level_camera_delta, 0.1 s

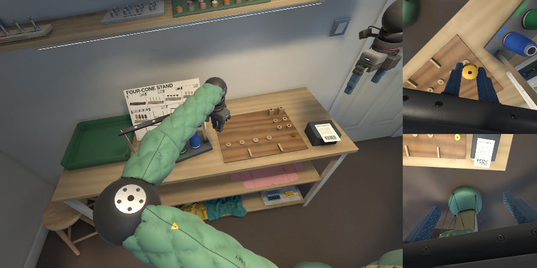R 498 431 552, 0 100 0, 92 0 40, 110. L 6 636 593, 1 100 0, -71 0 71, 25. Base. Camera 855, -8 75 66, 99 11 0

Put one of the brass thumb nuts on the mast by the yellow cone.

R500500500 L452480485499490501475 B500500500
